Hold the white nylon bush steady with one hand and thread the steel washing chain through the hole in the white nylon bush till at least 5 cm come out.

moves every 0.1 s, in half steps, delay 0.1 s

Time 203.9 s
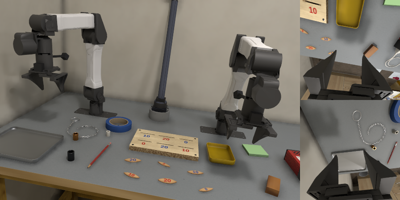C519 R413578485501600501598499481075 L580585422500600504598501483075

hold
L495500504499502502500
L485502506496504502496
L468504516495506504500
L442506527490512507496
L420506537484518511500
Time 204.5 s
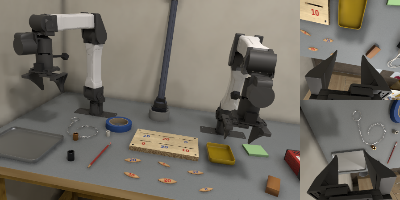C519 R413578485501600501598499481075 L574586425498600500597502477067

L404506548482520514495
L397506550482520514500
L396508552482520514496
L393508552480522513500
L393508555480522513496
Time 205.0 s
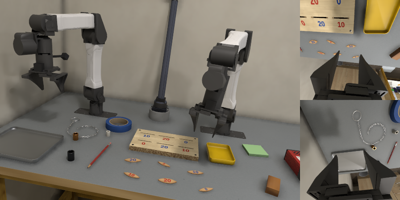C519 R413578485501600501598499481075 L549589437485598486591508459058

L395508556480522513500
L397510560482522514496
L400510560483522512500
L399510557480522513495
L398510556480522513500
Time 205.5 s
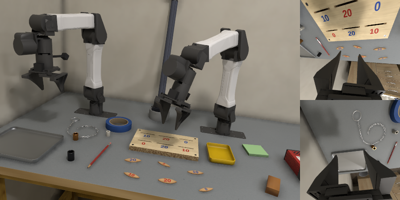C519 R413578485501600501598499481075 L524591450470592476580510441045

L395514559480522513496
L395518559479522514500
L399524557479524514500
L406526555482522511500
L413526549484520508500
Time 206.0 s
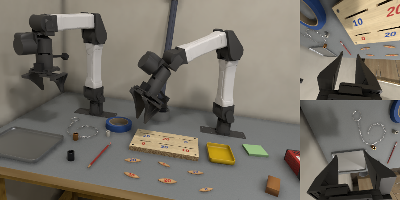C519 R413578485501600501598499481075 L499595464453582468566508425041

L417524543484518508500
L416522539484518511500
L418520536484518511500
L423522532484518511500
L438520526487514510500
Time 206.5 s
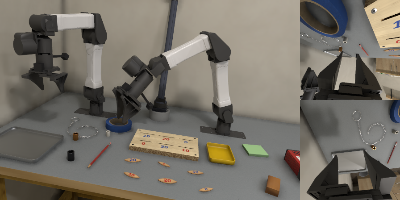C519 R413578485501600501598499481075 L480600474442574466553503416041

L456516519491510506500
L472508511495506504500
L484504505
hold
hold
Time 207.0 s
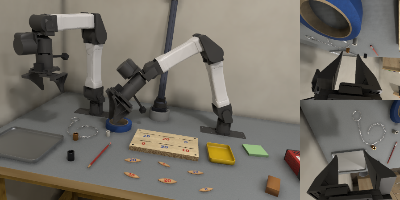C519 R413578485501600501598499481075 L474602476438571466550502413041

L496502499498502499497
L495508496498502499497
L495516496501500498500
L492528491502500497500
L490538483505500494500
L490538480
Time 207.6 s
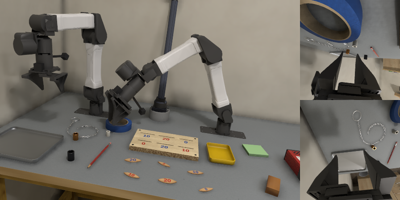C519 R413578485501600501598499481075 L473606475440573467549501413038

L489530484502500497497
L489524492500500500497
L488522493
L489522494
L491522496
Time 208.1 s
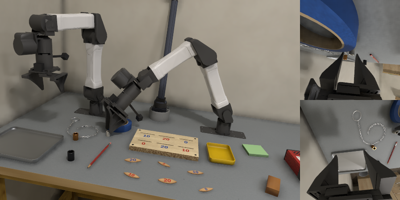C519 R413578485501600501598499481075 L471613472441574468550502413035

hold
L495506496500500500487
hold
L497502498500500500489
hold
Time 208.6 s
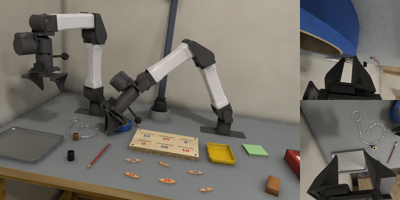C519 R413578485501600501598499481075 L470615472441574467550501413015

L498502496500500500494
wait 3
R503502500 L497500498500504500500
R508504499500500500495 L498498499500506503500
R516508499497500500500 L500492500499510504500
R523512500496498502494 L503484502501516506500
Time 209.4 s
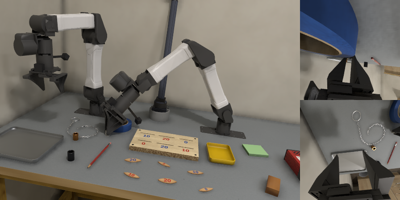C519 R415579485501600501598499482070 L470615472439574470547502412015

R534516498493498502500 L502474504501524508500
R545522494492498501493 L502466504500528513500
R552524494492498501500 L502462504499534514500
R556526495492496501491 L503462502501536516500
R560530493489496502500 L507464500501538516500
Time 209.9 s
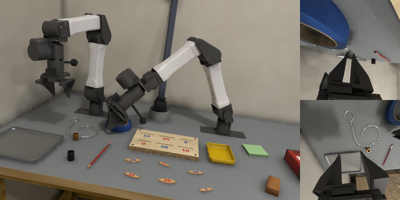C519 R425584484500600495599499484048 L471608473428568487523506403015

R562534491489498502492 L512466497500538517500
R562534491489498502500 L516468492500538517500
R562532491489496502490 L518470489501536516500
R562532494488496503500 L522472484501538516500
R559536495488496503496 L526476479501538516500
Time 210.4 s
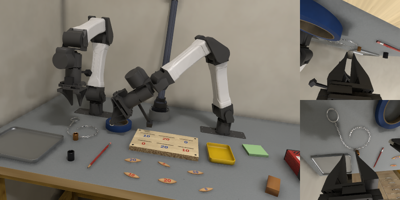C519 R440592482499599486599499488030 L475602471420558512491508401015

R552536494489498502500 L528482473499538514500
R548536493492498501500 L529486472499538514500
R544534495493498502500 L528486469501538516500
R542536497495498504500 L526488465501538516500
R537536498493498502500 L526492465501534516500
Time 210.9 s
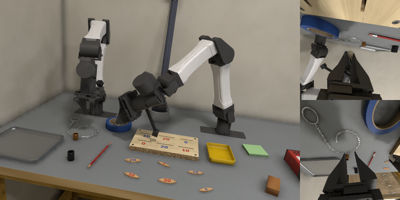C519 R452600480498598480599500490026 L481599464421549538459505409015

R534536495 L524494468500532513500
R526532495496500502500 L520496473502526511500
R522526494496500502500 L514494475501522508500
R515520496 L510496483502514507500
R510516500 L504496488501508506500
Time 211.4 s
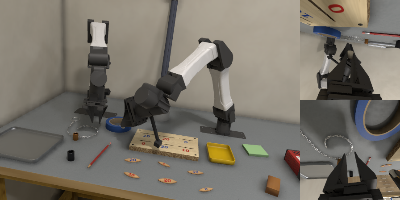C519 R459607479498597475600500491026 L486598458427542554441501420015

L502498494500504503500
hold
R500502500499500502500
hold
hold
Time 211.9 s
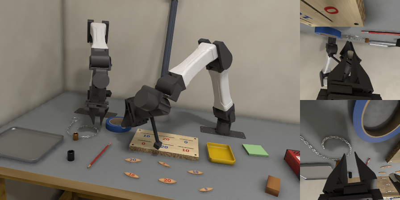C519 R459608479498597475600500491026 L486597458428542556439501421015

R498502499
hold
R500504497
hold
R500508500
R499512502
R497516500
R498516499500500500500
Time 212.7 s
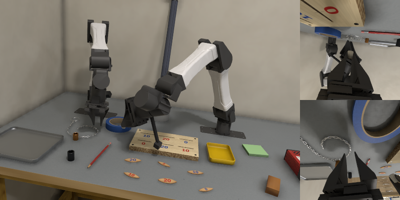C519 R459609479498597475600500491026 L486597458428542556439501421015

R501516498
R503516500500500500497
R503516500
R503514500
R503512500
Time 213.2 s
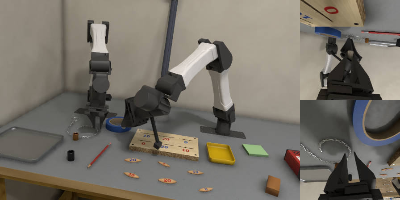C519 R460612479498597475600500491023 L486597458428542556439501421015

R501510498
R500510500
R500510500
R502510501
R502510501
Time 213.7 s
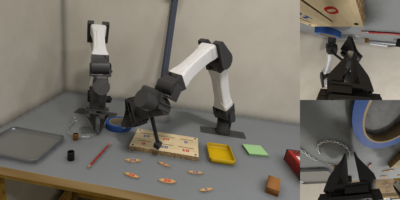C519 R460614478498597475600500491023 L486597458428542556439501421015

R499510502
R499510502
R502510501
R500510500
R498510499
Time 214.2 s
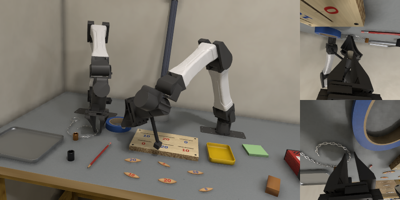C519 R460616479498597475600500491023 L486597458428541556439501421015

R500512500
hold
R498512499502500501491
hold
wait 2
R496512499500500503486
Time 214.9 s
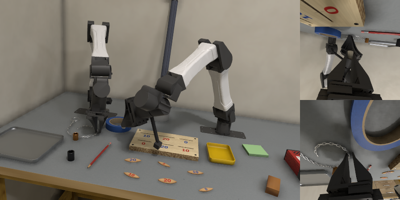C519 R461616478499597475600499491014 L486597458428541556439501421015

hold
hold
R493512502
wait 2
R494504501
R496494499498500503500
R498472499495502504500
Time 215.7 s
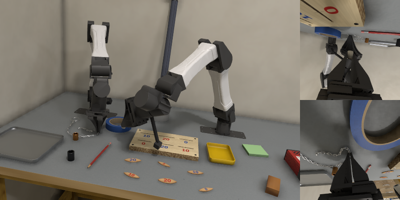C519 R461616478499597475600499491004 L486597458428541556439501421015

R502448494489502504500
R510420487483502502500
R511402486482500501500
R511394486482500501500
R512396487480502503500
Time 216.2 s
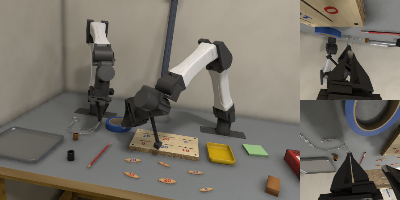C519 R463598476497593464600499491004 L486597458428541556439501421015

R518396483480502503500
R522398481480502503500
R526400479479502502500
R530412477480502500500
R532424474483502502500
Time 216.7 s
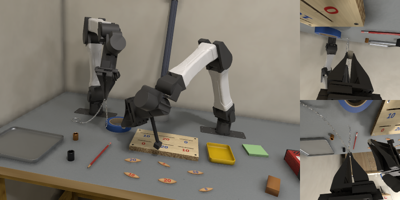C519 R469574471496586449599499490004 L486597458428541556439501421015

R537436470483502502500
R542446467483502502500
R548454463482502501500
R546460465483502500500
R541466469484500501500
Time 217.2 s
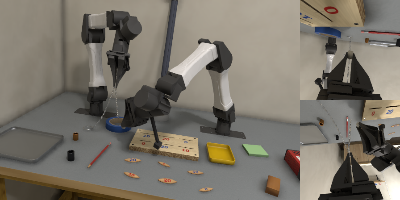C519 R479562464494578438599499489004 L486597458428541556439501421015

R533474470487500500500
R528482473489502502500
R525490476490502500500
R527492478491500498500
R522494477491500498500
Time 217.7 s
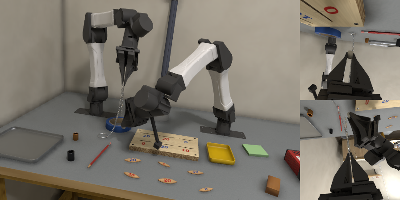C519 R485558458493573432599499489004 L486597458428541556439501421015

R520496480493502500500
hold
hold
hold
hold
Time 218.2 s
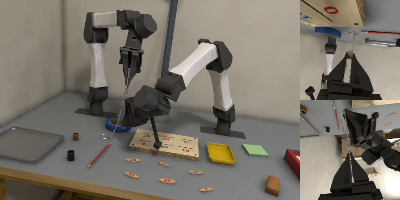C519 R487559457493572431599499488004 L486597458428541556439501421015

hold
hold
hold
hold
hold
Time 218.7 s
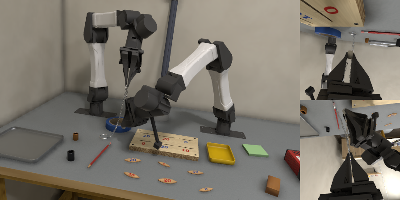C519 R487559457493572431599499488004 L486597458428541556439501421015

hold
hold
hold
hold
hold
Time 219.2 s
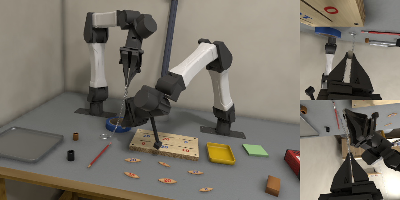C519 R487559457493572431599499488004 L486597458428541556439501421015

hold
hold
hold
hold
hold
